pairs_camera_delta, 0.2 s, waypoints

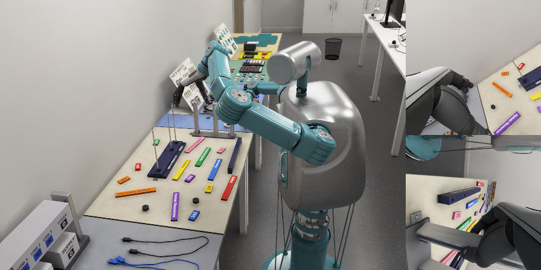R 167 -88 2041, -72 62 31, 3 48 -88, 8, tips 15 30 124, 17 62 125, 6 44 68. L -42 -131 1425, 6 88 47, 100 -4 -7, 96, tips 15 12 123, 21 -106 124, 4 -106 125. Base. Camera 1005, -6 -88 -47

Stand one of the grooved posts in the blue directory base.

R: position x=-1 y=-19 z=-10 rotation rx=-0.3 ry=+0.5 rz=+0.2 grip=-8 thumb thumb_x=+3 thumb_y=+30 thumb_z=-13 index index_x=+3 index_y=-27 index_z=-13 middle middle_x=+0 middle_y=+0 middle_z=-3 | L: position x=+0 y=+0 z=+0
